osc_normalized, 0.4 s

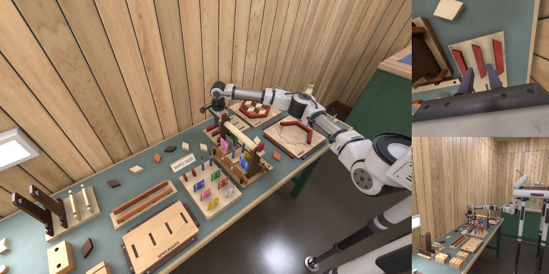R 884 84 75, 0 -1 -100, 100 -1 0, 30. Base. Camera 258 570 809, 58 -37 -72, -57 -82 -4

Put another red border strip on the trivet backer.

[-0.003, 0.008, -0.182, 0.000, 0.001, 0.013, 0.46, 0.000, 0.000, 0.000]
